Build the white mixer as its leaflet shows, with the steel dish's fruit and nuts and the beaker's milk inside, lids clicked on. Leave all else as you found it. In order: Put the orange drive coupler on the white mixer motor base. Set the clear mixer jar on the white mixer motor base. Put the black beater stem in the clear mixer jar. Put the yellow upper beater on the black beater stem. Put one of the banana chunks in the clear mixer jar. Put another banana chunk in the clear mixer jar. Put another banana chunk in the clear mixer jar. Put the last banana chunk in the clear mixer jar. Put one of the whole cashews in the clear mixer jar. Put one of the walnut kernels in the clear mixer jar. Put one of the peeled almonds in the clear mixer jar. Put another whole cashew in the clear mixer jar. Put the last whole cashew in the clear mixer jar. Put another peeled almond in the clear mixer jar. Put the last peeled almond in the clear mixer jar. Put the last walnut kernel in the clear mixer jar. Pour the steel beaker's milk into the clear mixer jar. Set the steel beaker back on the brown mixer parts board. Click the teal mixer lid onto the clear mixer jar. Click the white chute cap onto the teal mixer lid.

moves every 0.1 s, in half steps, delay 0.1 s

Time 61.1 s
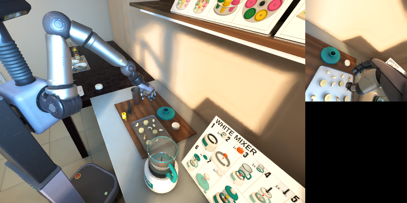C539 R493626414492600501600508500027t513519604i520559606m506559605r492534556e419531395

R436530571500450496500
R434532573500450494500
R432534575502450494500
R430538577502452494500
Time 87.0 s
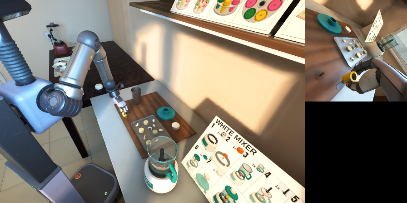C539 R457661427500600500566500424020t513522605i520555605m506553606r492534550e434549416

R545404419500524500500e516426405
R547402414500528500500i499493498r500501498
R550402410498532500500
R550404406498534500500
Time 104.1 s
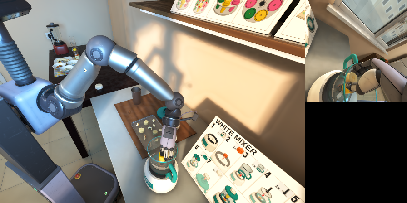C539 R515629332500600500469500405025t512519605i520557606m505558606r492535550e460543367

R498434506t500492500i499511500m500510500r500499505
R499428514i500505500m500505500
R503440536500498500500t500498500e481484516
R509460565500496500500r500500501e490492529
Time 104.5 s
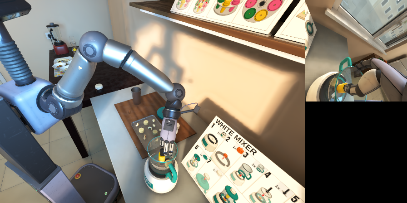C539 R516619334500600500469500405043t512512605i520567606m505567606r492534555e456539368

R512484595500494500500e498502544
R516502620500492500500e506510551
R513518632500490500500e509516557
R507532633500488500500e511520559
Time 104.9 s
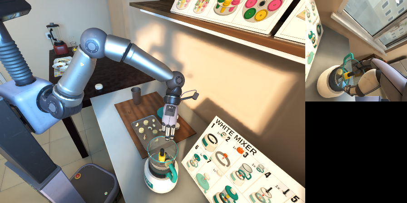C539 R518618352500600500473500404043t512512605i520567606m505567606r492534555e456540376

R498548628500488500500e514522547
R486562621500486500500e515522537
R473574610502486500500e518522526
R464584601502486500500e518524524
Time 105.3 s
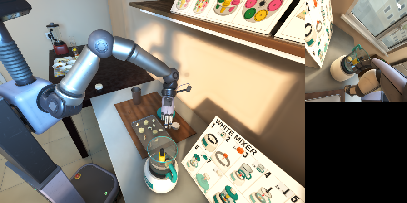C539 R517627372500600499481499402043t512512605i520567606m505567606r492534555e458543383

R454592591502488500500e520526520
R447596582500488500500e522530524
R444600574502488500500e524534530
R444600568502488500500e528540528
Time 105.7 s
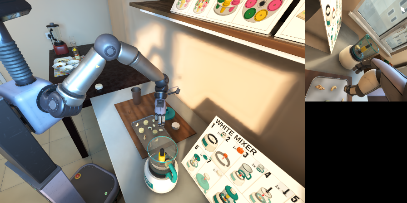C539 R510643386500600499488499401043t512512605i520567606m505567606r492534555e462548388

R451596558502490500500e526546530
R458588551
R467578537500496500500
R476568528500496500500
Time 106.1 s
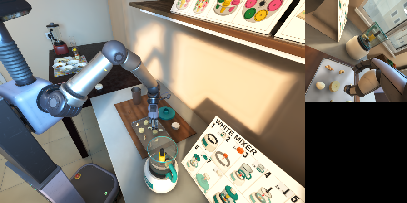C539 R503657395500600500492500400043t512512605i520567606m505567606r492534555e465554392

R485554517
R491540507
R496524502
hold
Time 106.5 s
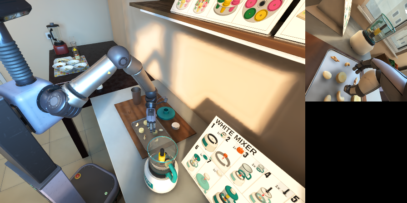C539 R501666397499600499494499400043t512512605i520567606m505567606r492534555e467561397

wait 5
R498500498
hold
hold
hold
R504508498
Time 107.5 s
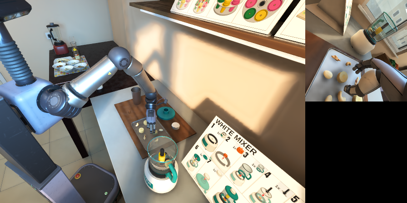C539 R501667397499600500494500400043t512512605i520567606m505567606r492534555e467562397

R512518499502500498500
R516530499
R516536499
R508536499
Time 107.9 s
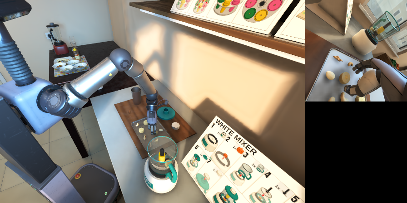C539 R503671397500600500494500400043t512512605i520567606m505567606r492534555e469566398

R504528500
R500518500
hold
R498502500500498500500
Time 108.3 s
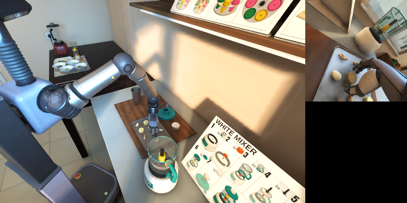C539 R504675397500600500494500400043t512512605i520567606m505567606r492534555e471569398

hold
hold
Rt500504500i500494500m500495500
R498498500500498500500t500505500
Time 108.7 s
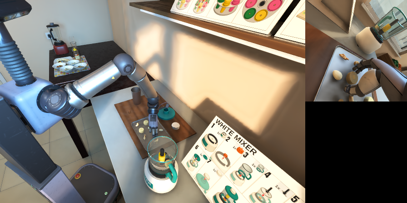C539 R504676397500600500495500400043t512512605i520567606m505567606r492534555e471569398

R498498500500496500500t500505500i500493500m500494500
Rt500505500i500493500m500494500
R498498500500496498500t500505500i500493500m500494500
R498498500500496498500t500504500i500492500m500494500
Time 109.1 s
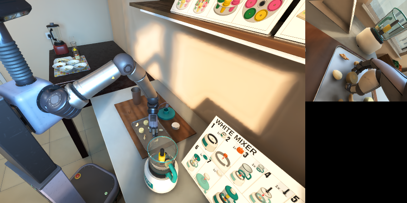C539 R504676397500600500496500400030t512517605i520559606m505560606r492534555e470569399

R498498500500496500500t500505500i499491499m500494500
R498498500500496500500t501507500i499490499m500494500
R498498500500496500500t501503499i499493499m500493499
R498498500500496500500i499496499m500492499
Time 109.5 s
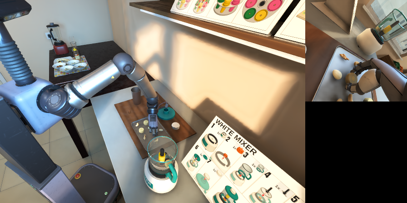C539 R504676397500600500499500400025t512516605i521553607m506555607r492534555e470568399

R498500502500496500500m500492499
Rt500504500m500492499
Rt500508499i499494498m499496498
Rt501513498i499492498m499495497r500500499
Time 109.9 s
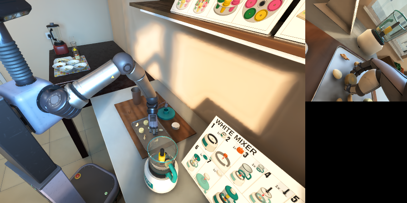C539 R504676397500600500501500400025t512513605i520551606m506551607r492534555e470568399

Rt501518497i499491497m499493496r500500497
Ri499491497
R498492500
R498478498r500500498e492484501
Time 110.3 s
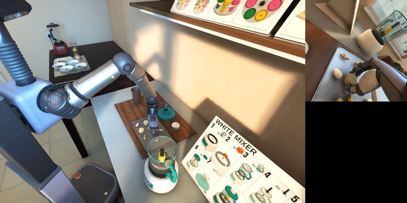C539 R504676397500600500501500400022t512515605i521549606m505550606r492534553e470568399

R496460496r500500498
R495442494500502500500r500500498
R491424485500504500500m500492497r500500498
R484408475500506500500r500500498
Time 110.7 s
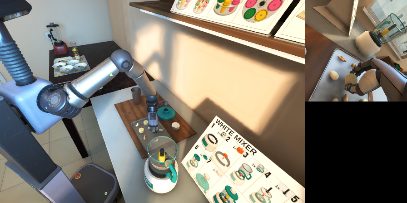C539 R504671397500600501501501400022t512515605i521549606m505550606r492534551e468564398

R477396460500506500500r500501498
R468388447498508500500t501516497i498492498r500501498e451410442
R461388435498508500500e441410437
R456392424498510500500r500501499e435414431
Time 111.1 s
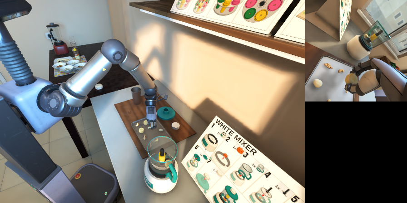C539 R501655391500600501497501400021t512515605i521549606m506550606r492535548e463551390

R453398418500512500500t502517497i498491497e430422424
R451404412500512500500e424430422
R449408410500512500500e411438435
R448408405498512502500m499492496e394444471
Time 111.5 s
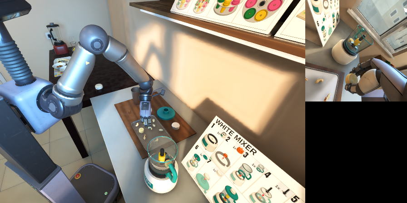C539 R493635376501600501490501400021t512516605i521548606m506550606r492536547e447534375

R452408406498512502500e383454512
R458408404498512502500e384466539
R472408403500512500500e404478540
R490408401500512500500e434488527
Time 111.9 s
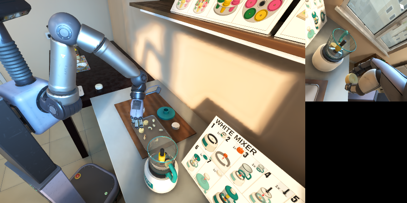C539 R486622362500600501485501401020t512516605i521548606m505549606r492536547e433528376

R518414405500512500500e474498518
R545424411498510500500i498491497e516504499
R575440422498510500500e553510484
R600458434498510500500e584518473
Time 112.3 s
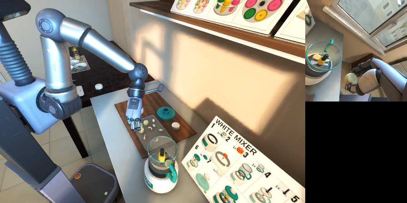C539 R487608346500600501478501402020t512516605i521548606m505549606r492536547e426527379

R611482445498510500500t502517496e603528470
R608508455498508500500e609538471
R593542465498508500500e602544476
R572576474498508498500e596550484
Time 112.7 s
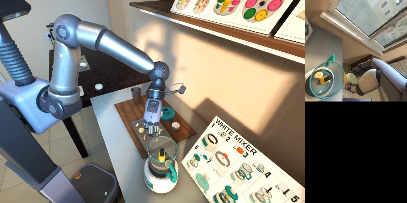C539 R506604335499600501472501404019t512517605i521548606m505549606r492536547e445533373

R549600484e581550487
R527610492e565544485
R510602497e551538488
R500582500e539530495
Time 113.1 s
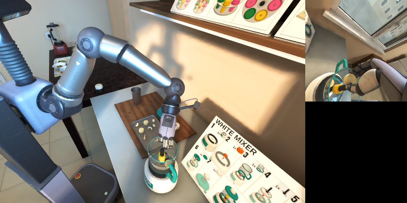C539 R515620332500600500469500405019t512517605i521548606m505549606r492536547e457540370

R498556502
R498532502
R498514502
hold
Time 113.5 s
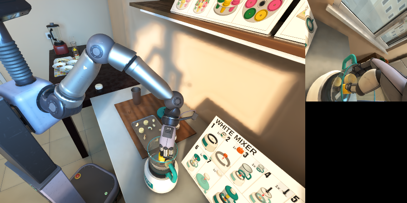C539 R515630332500600500469500405019t512517605i521548606m505549606r492536547e461543370

hold
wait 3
Rt501514498i498494498m500494498
R498492500t501507499i499504500m500504500r500499503
R498472500t501498500i500515500m500514500r500498506
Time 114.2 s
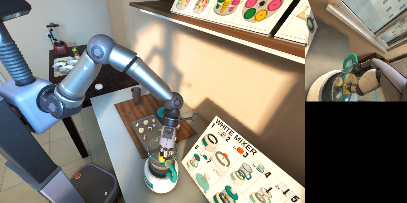C539 R515630332500600500469500405019t512517605i521548606m506550606r492536547e461543370

R498448502t501495500i499515499m500516499r500498506
R498422504500494500500t500493500i499515499m500514499r500500505
R497404508500484500500i499508499m500506500r500500503e454464498
R496406520500470500500t500498500i500503500e444462501
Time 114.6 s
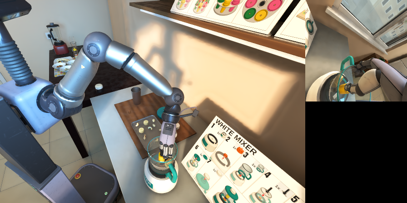C539 R515622332500600500471501404041t513513605i520566606m506567605r492534554e455539370

R497418534500460500500e441462505
R496444552500454500500e445468510
R497468562500452500500
R496492568500450500500
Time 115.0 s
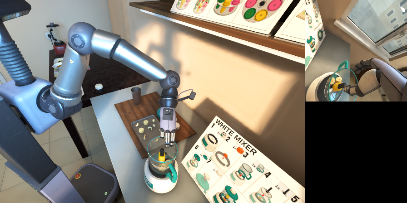C539 R515609338500600501493501400043t513512605i520567606m506567606r492534555e446533371

R496506568500450500500
R497516566500450500500e472490518
R495520562500450500500e475494530
R495524558500450500500e479496530
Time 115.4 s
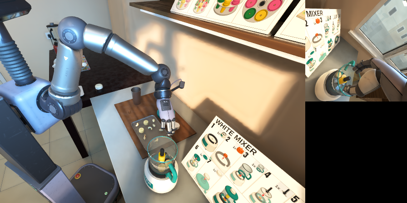C539 R515610349500600501521501402043t513512605i520567606m506567606r492534555e441531374

R495526556500450500500
R494526554500452500500
R492526552500452500500
R490526549500450500500
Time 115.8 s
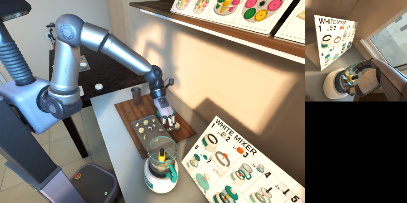C539 R514615358500600500548500412043t513512605i520567606m506567606r492534555e438530377

R488526549500450500500e483496513
R486526549500450500500e482498523
R484526549500450500500e484498525
R484524547500450498500
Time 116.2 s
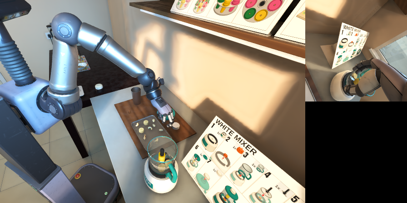C539 R512619366500600500571500430043t513512605i520567606m506567606r492534555e435530380

R482526545500450500500
R480526543502452500500
R476526542502452500500
R474526542502450500500
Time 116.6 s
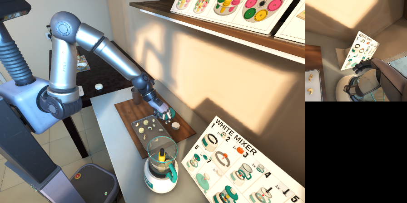C539 R510624373500600500588500452043t513512605i520567606m506567606r492534555e433529381

R472526542500450500500
R473526540500450500500
R471526540500450500500
R469526538500450500500
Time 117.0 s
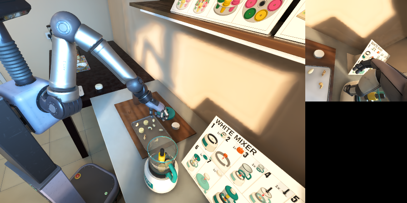C539 R506629380500600500598500479043t513512605i520567606m506567606r492534555e431530387

R465526537500450500500e491524565
R465526537500450500500e495526560
R465526537502452500500e500524550
R463530535500452500500e506524545
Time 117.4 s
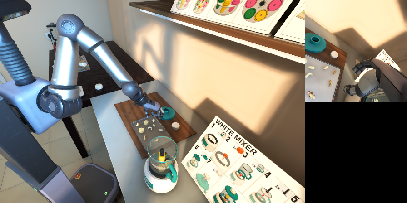C539 R501632385500600500600500505043t513512605i520567606m506567606r492534555e430533396

R463532533500452500500e513524537
R463536533500450500500e519526532
R465540533502450500500e526528528
R467544531502450500500e534530525
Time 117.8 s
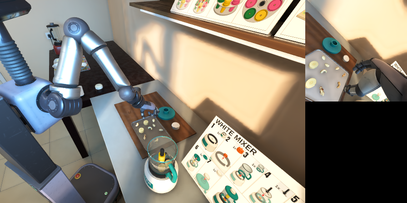C539 R495638391500600499595500532043t513512605i520567606m506567606r492534555e432537403

R469548530502450500500e542534524
R470554528500450500500e550538522
R472560526500450500500e558544521
R476568522500452498500e567554519
